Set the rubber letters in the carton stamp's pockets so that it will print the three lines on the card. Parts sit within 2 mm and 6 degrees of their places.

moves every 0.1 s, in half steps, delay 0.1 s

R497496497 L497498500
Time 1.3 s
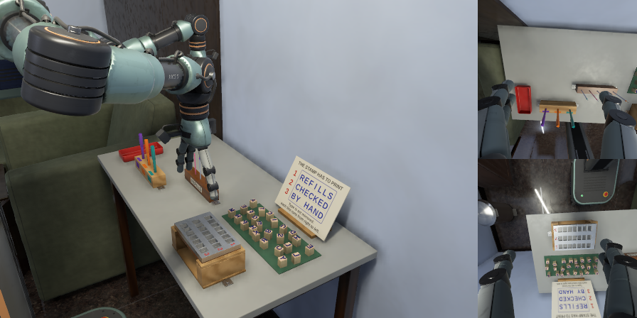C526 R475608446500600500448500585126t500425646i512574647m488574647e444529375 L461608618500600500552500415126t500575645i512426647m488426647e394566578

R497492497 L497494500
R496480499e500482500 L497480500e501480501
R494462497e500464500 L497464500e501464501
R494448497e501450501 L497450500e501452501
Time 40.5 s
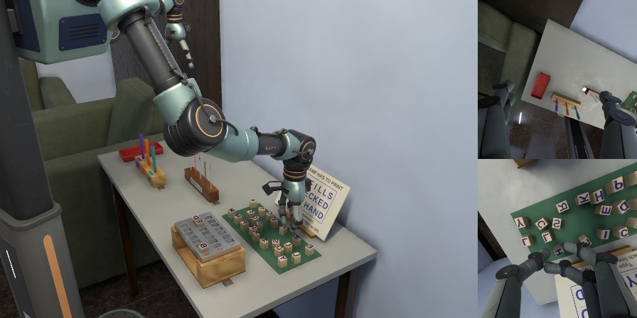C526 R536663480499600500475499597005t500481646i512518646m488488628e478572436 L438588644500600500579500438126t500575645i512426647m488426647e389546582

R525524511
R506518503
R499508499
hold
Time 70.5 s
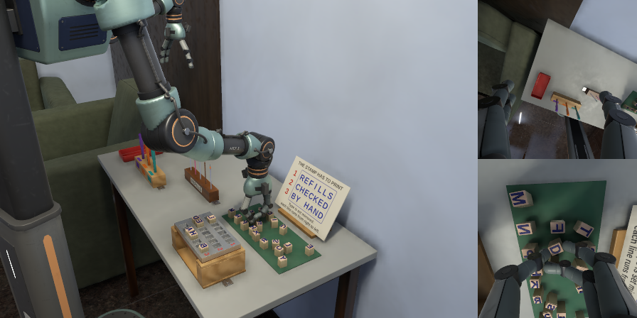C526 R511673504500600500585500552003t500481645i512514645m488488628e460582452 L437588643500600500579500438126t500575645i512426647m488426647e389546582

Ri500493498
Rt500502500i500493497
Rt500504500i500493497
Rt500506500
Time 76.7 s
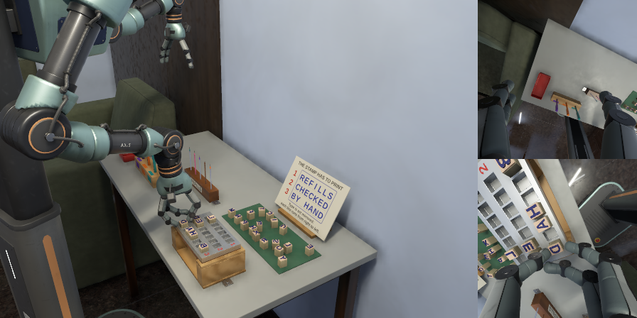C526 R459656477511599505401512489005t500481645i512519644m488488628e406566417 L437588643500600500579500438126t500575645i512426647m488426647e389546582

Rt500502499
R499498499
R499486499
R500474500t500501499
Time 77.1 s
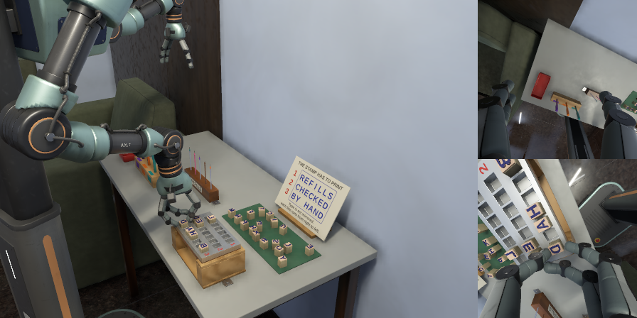C526 R459655477511599505401512489004t500482645i512519644m488488628e406566417 L437588643500600500579500438126t500575645i512426647m488426647e389546582

R507466507t500499500i500499501
R518464516500498503500
R543476536t500499501i500498501
R567490555499496504500i500499501
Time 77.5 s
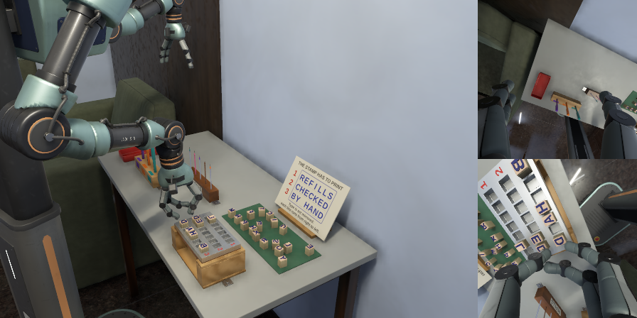C526 R462649479510599505401511488005t500481645i512519645m488488628e411569418 L437588643500600500579500438126t500575645i512426647m488426647e389546582

R580498567496494507500
R586504572496494507500
R582518571496494507500
R576532565497494506500
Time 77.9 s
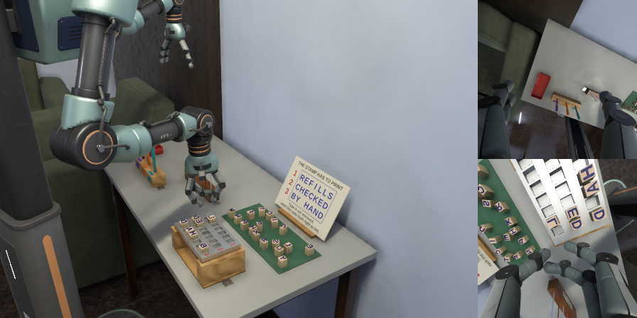C526 R480649494505600503402506484005t500481646i512518646m488488628e432580432 L437588644500600500579500438126t500575645i512426647m488426647e389546582

R562548553497494506500
R553558545496494504500
R541554535497496503500
R527544524499498501500
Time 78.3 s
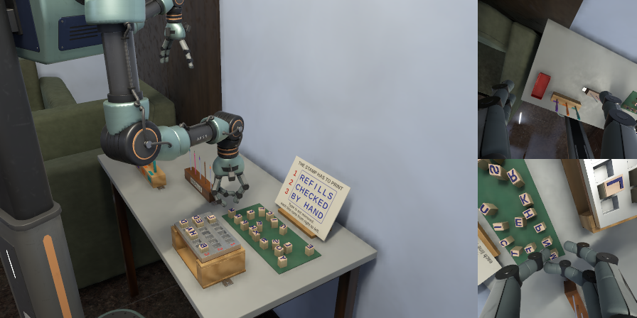C526 R493661506501600500402501479005t500481646i512518646m488488628e445584447 L437588643500600500579500438126t500575645i512426647m488426647e389546582

R513534512499498501500
R501520501
R497508497
hold
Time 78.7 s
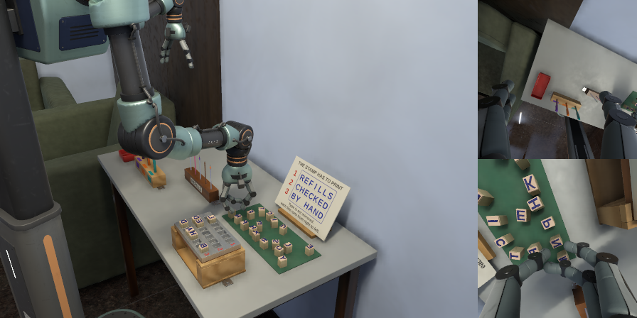C526 R496667509499600499402499478005t500481646i512518646m488488628e448584451 L437588644500600500579500438126t500575645i512426647m488426647e389546582

hold
hold
hold
R501504499
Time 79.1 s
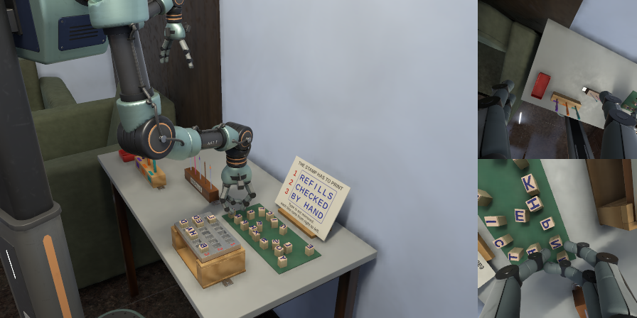C526 R496667509500600499402499478005t500481646i512518646m488488628e448584451 L437588643500600500579500438126t500575645i512426647m488426647e389546582

R501510499
R501518499
R499522499
R497518497
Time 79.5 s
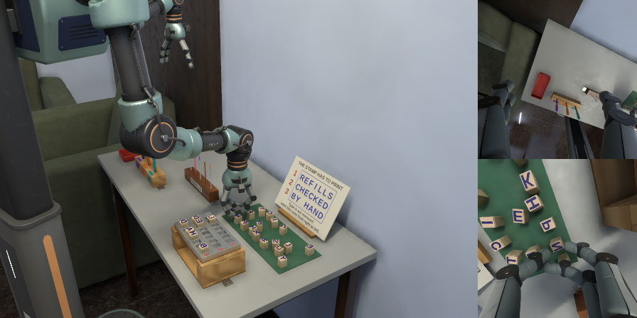C526 R496671509500600499402499478005t500481646i512518646m488488628e449584452 L437588643500600500579500438126t500575645i512426647m488426647e389546582

R497512497
hold
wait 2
Ri500494498
hold
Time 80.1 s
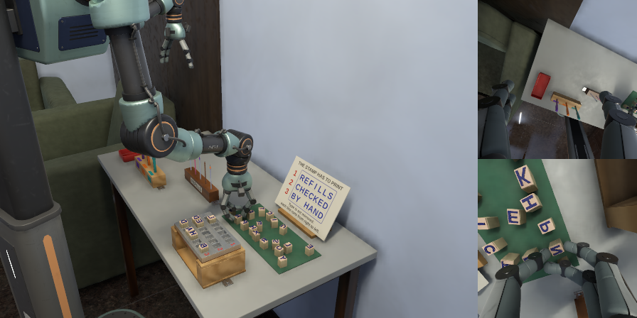C526 R496673508500600499402500478005t500481646i512518646m488488628e449584453 L437588643500600500579500438126t500575645i512426647m488426647e389546582

Ri500494499
Ri500495499
Rt500501499i500495499
hold
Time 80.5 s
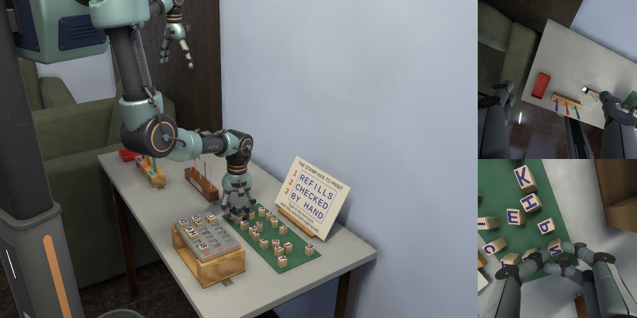C526 R496673508500600499402499478003t500480646i512513645m488488628e449584453 L437588643500600500579500438126t500575645i512426647m488426647e389546582

R499500499t500503498
Rt500504498
Rt500506498
hold
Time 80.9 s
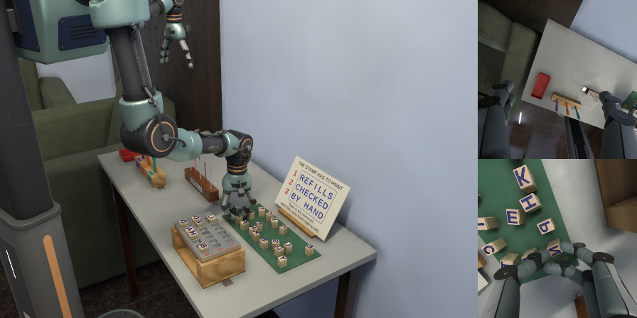C526 R496673508500600499402499478002t500481645i512512645m488488628e449584453 L437588643500600500579500438126t500575645i512426647m488426647e389546582

hold
R499484499
R497468497
R491444492
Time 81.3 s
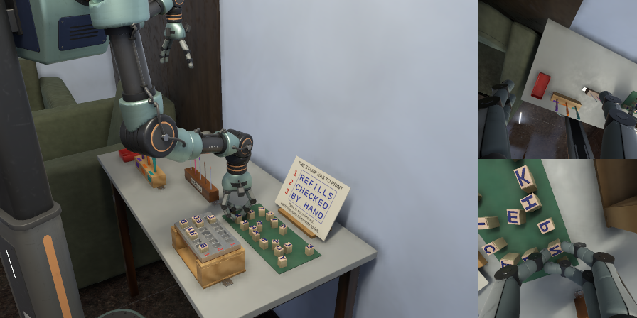C526 R496671509500600499402500478002t500482645i512513645m488488628e448584451 L437588644500600500579500438126t500575645i512426647m488426647e389546582

R485424484501500499500
R468414466501502499500
R450416447501504499500
R441428437503506497500
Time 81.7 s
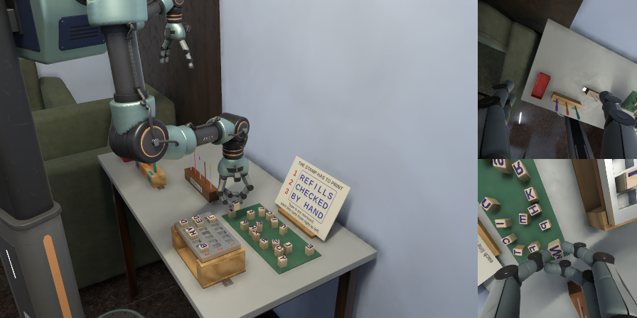C526 R491655504501600500402501479002t500482645i512513646m488488628e441582439 L437588644500600500579500438126t500575645i512426647m488426647e389546582

R434444430501506496500
R427470423500506497500
R421488418500506497500
R425498422501506496500
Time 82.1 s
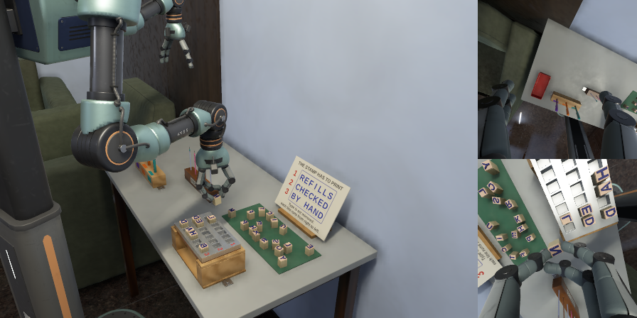C526 R477645488504600501401504484002t500482645i512513646m488488628e427575420 L437588643500600500579500438126t500575645i512426647m488426647e389546582

R433500431503506497500
R446504443501504499500
R460510458500504497500
R479514478
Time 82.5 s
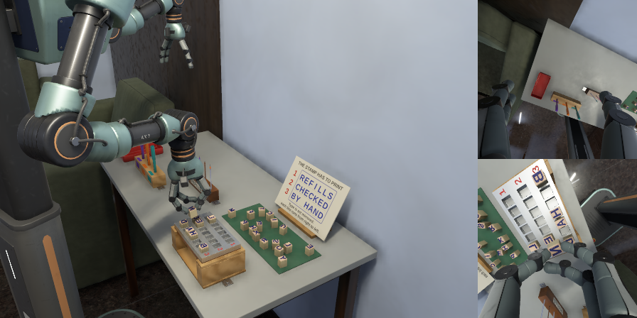C526 R463646474506600502401506487002t500482645i512513646m488488628e415565410 L437588643500600500579500438126t500575645i512426647m488426647e389546582

R493516493
hold
hold
R499500499
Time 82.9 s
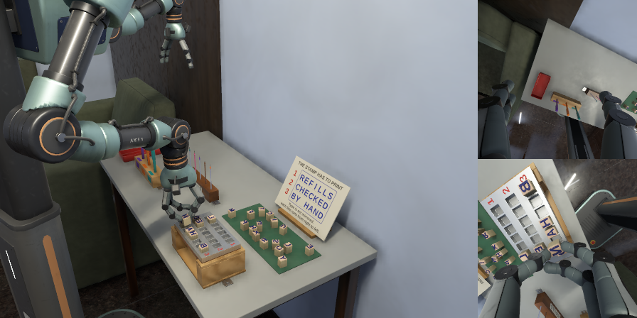C526 R462649472507600502401507488002t500482645i512513646m488488628e414565410 L437588644500600500579500438126t500575645i512426647m488426647e389545582

hold
hold
hold
hold
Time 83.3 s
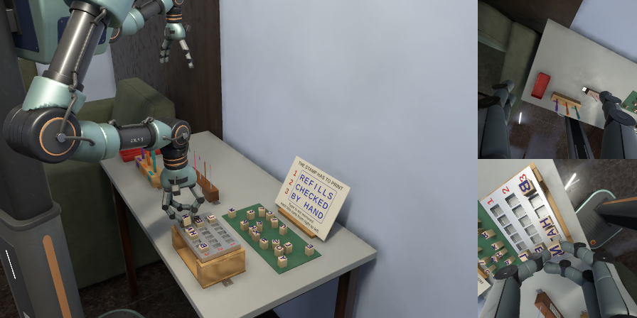C526 R462649472507600502401507488002t500482645i512513646m488488628e414565410 L437588643500600500579500438126t500575645i512426647m488426647e389546582

R501498499499500504500
R501500499495500509500
R501500499493500510500
R501500499493500507500
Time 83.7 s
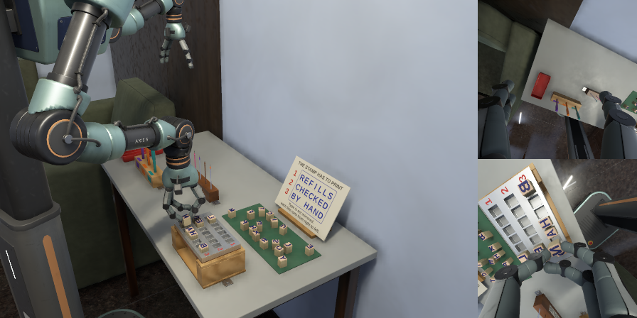C526 R462649472502600499401501488002t500482645i512513646m488488628e417567411 L437588643500600500579500438126t500575645i512426647m488426647e389546582

R500504500495500506500
R499508501
R499512499499500501500
R497518497
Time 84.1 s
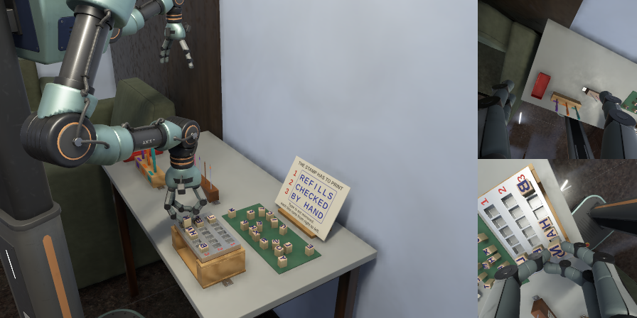C526 R462651472499600496401498488002t500482645i512513646m488488628e419569412 L437588643500600500579500438126t500575645i512426647m488426647e389546582

R499520499
R500518500
R500514500
R499512499
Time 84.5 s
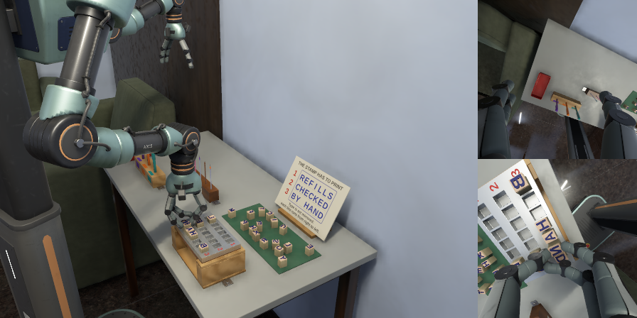C526 R462655472498600496401498488002t500482645i512513646m488488628e419570414 L437588643500600500579500438126t500575645i512426647m488426647e389546582

hold
Rt500499501
Rt500498502
Rt500497502
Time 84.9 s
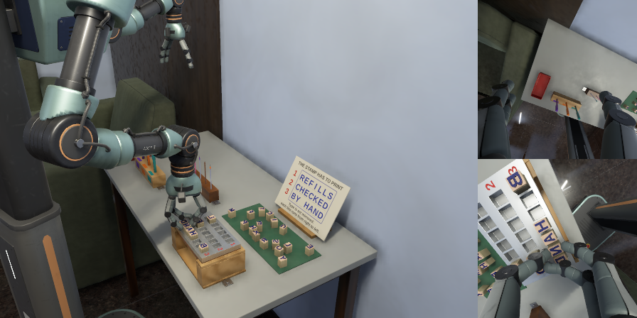C526 R462656472499600496401498488002t500481645i512513646m488488628e419570414 L437588643500600500579500438126t500575645i512426647m488426647e389546582

Ri500503500
Rt500498501i500503499
hold
Rt500498500i500504500
hold
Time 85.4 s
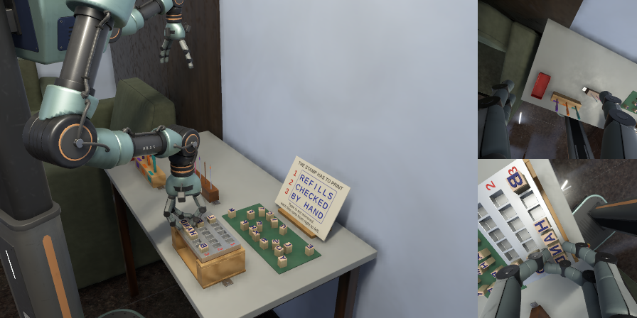C526 R462656472499600496401498488003t500482646i512516645m488488628e419570414 L437588643500600500579500438126t500575645i512426647m488426647e389546582

Rt500498499i500502501
hold
hold
hold
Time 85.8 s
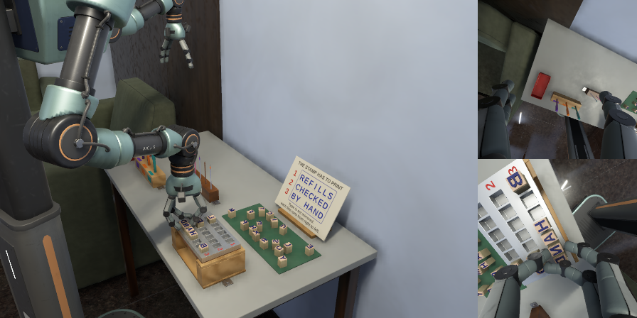C526 R462656472499600496401498488005t500481644i512518646m488488628e419570414 L437588643500600500579500438126t500575645i512426647m488426647e389546582

Rt500498502
hold
Rt500499502
Rt500499502
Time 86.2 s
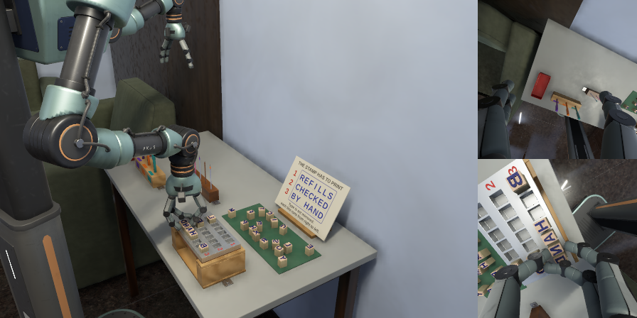C526 R462656472499600496401498488005t500482645i512518646m488488628e419570414 L437588643500600500579500438126t500575645i512426647m488426647e389546582

hold
R500488497t500498501
R501476499t500497500
R508468500500502500500t500499499
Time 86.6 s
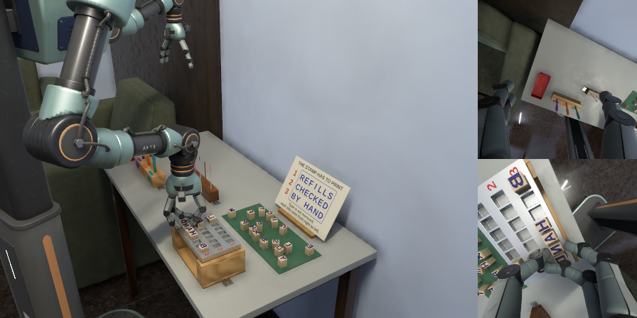C526 R462654472499600496401498488005t500481647i512518646m488488628e419569413 L437588643500600500579500438126t500575645i512426647m488426647e389546582

R521464500500504500500
R550476502501510501500t500501499i500500501
R580490504503516500500
R599498506500520500500
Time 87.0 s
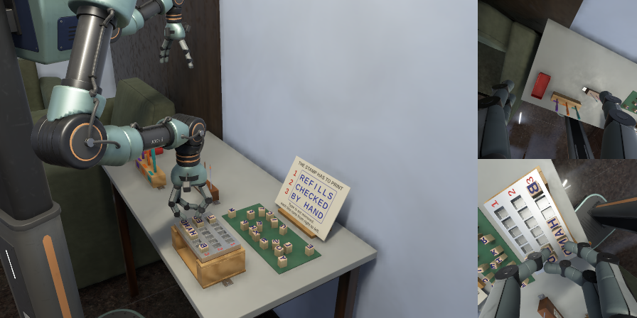C526 R470648473498600497400498494006t500481646i512519646m488488628e434570409 L437588643500600500579500438126t500575645i512426647m488426647e389546582

R608502508500522500500
R612506510501524499500
R608514508503524497500
R602528506503524497500
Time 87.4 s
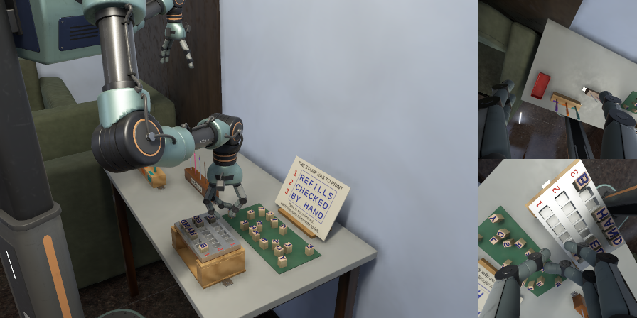C526 R495650475498600498401499511005t500481645i512518647m488488628e457570412 L438588643500600500579500438126t500575645i512426647m488426647e389546582

R595542505501524499500
R585548507501524499500
R577546507503522497500
R557540505503516497500
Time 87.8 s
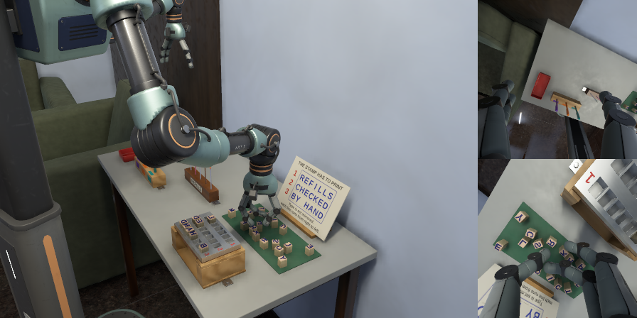C526 R516659477499600499404499529005t500481645i512518647m488488628e467573423 L437588643500600500579500438126t500575645i512426647m488426647e389546582

R543536503501512499500
R521526500
R504518498500502497500
R497508500
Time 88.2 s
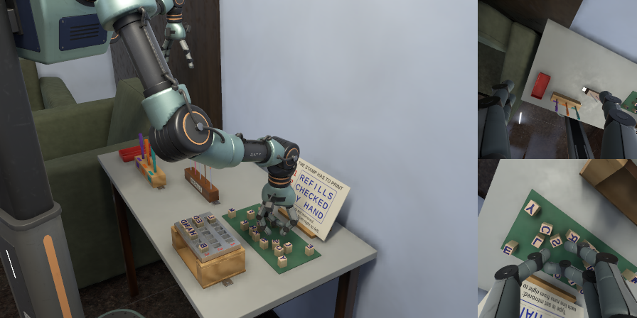C526 R524667478499600500407499536005t500481645i512518647m488488628e469574430 L438588643500600500579500438126t500575645i512426647m488426647e389546582

hold
R497498500500500500500
hold
R499498499
hold
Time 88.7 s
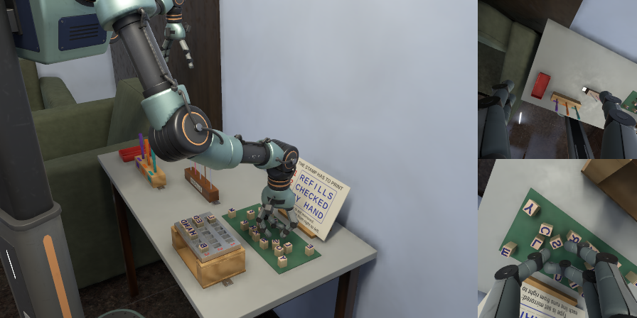C526 R524668478499600500407499536005t500481645i512518647m488488628e469575430 L437588643500600500579500438126t500575645i512426647m488426647e389546582

hold
R497488500500504500500
R496480504500510500500
R491480516500532500500
R485486529500556500500
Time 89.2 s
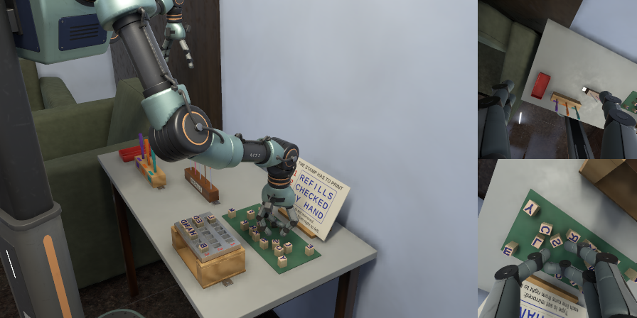C526 R523665478499600500409499542005t500481645i512518647m488488628e469574430 L437588643500600500579500438126t500575645i512426647m488426647e389546582

R482492535500574500500
R482496538500588500500
R481498536500596500500
R482498535500596500500
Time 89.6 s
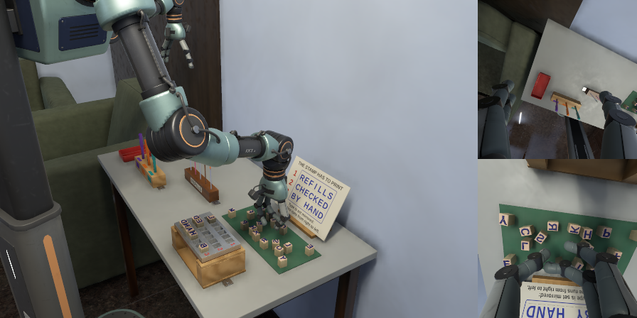C526 R520664486499600500449499586005t500481645i512518647m488488628e466577435 L437588643500600500579500438126t500575645i512426647m488426647e389546582

R482498535500592500500
R482500535500584500500
R483504533500570500500
R485508529500552500500
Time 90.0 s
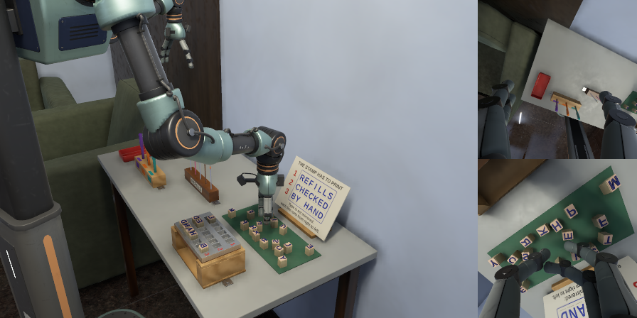C526 R516664494500600501512499599005t500481645i512518647m488488628e463579441 L437588643500600500579500438126t500575645i512426647m488426647e389546582

R490512518500530500500
R497512506
R499508499
hold
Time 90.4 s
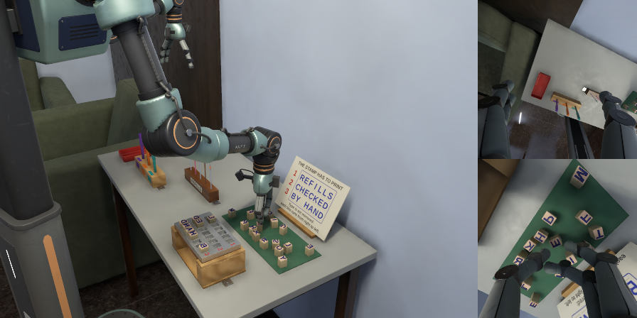C526 R515667498500600500531500595005t500481645i512518647m488488628e463580444 L437588644500600500579500438126t500575645i512426647m488426647e389546582

hold
hold
R499498499
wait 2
R497504500
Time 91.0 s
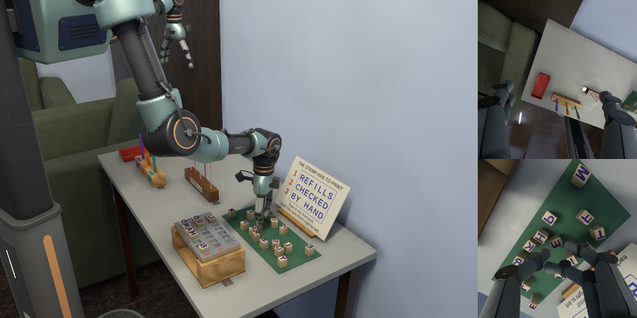C526 R515667497500600501530499595005t500481645i512518647m488488628e462580444 L437588643500600500579500438126t500575645i512426647m488426647e389546582

R496510499500498500500
R496518499
R497522500
R499518501
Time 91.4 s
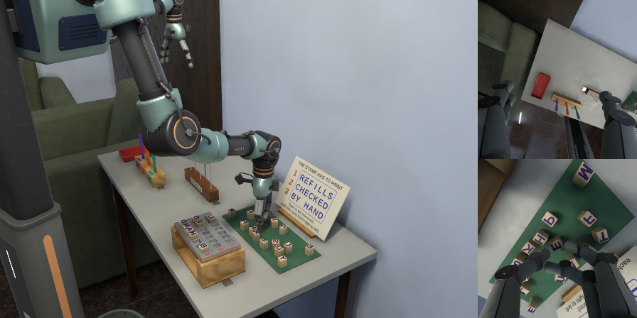C526 R514671497499600500529500596005t500481645i512518647m488488628e462580446 L437588643500600500579500438126t500575645i512426647m488426647e389546582

R499510501
hold
R497500500
hold
